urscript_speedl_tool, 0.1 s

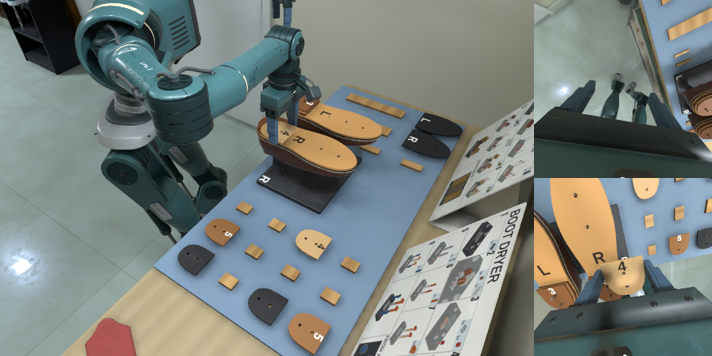R 35 565 738, 1 100 -1, -57 0 -82, 70. L 42 506 1201, 1 100 1, 29 0 -96, 92. Base. Camera 786, 0 70 72, 100 0 0

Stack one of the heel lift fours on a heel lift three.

speedl(in_tool([-0.101, -0.110, -0.018, 0.00, 0.00, 0.00]), a=5) # right
rq_move(110) # right
speedl(in_tool([0.000, 0.000, 0.000, 0.00, 0.00, 0.00]), a=5) # left
rq_move(41) # left
set_base([0.000, 0.000, 0.00])
